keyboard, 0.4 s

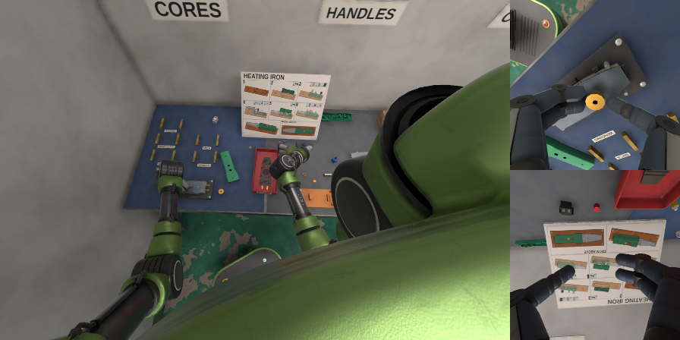R 166 794 532, 0 57 82, -100 3 -2, 53, tips 0 -36 133, 12 35 134, -12 35 134. L -330 897 374, 4 100 -4, -71 6 70, 26, tips 0 23 130, 12 -20 130, -12 -20 130. Base. Head -28 63. Camera 945, 0 89 45, 100 0 0

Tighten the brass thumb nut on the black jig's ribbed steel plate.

L> a1 q48 z2
